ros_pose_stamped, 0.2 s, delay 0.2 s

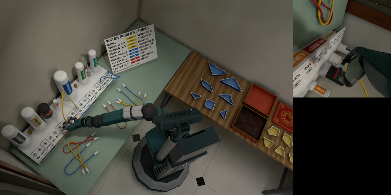R 372 678 139, 82 45 -35, -48 88 1, 2, tips 18 34 106, 19 57 107, 7 44 63. Base. Camera -260 534 1580, 38 -26 -89, -37 -92 11
pose: {position: {x: 0.3723, y: 0.6779, z: 0.1388}, orientation: {x: -0.201, y: 0.797, z: 0.143, w: 0.551}}
gripper: {position: 0.0019}
thumb: {thumb_x: 0.0184, thumb_y: 0.0336, thumb_z: 0.1064}
index: {index_x: 0.0187, index_y: 0.0570, index_z: 0.1074}
middle: {middle_x: 0.0067, middle_y: 0.0441, middle_z: 0.0633}
base: {forward: 0.0000, left: 0.0000, turn_left: 0.000}

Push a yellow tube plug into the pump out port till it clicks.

pose: {position: {x: 0.4006, y: 0.7055, z: 0.1102}, orientation: {x: -0.174, y: 0.791, z: 0.162, w: 0.564}}
gripper: {position: 0.0000}
thumb: {thumb_x: 0.0192, thumb_y: 0.0484, thumb_z: 0.0974}
index: {index_x: 0.0216, index_y: 0.0421, index_z: 0.0986}
middle: {middle_x: 0.0067, middle_y: 0.0441, middle_z: 0.0632}
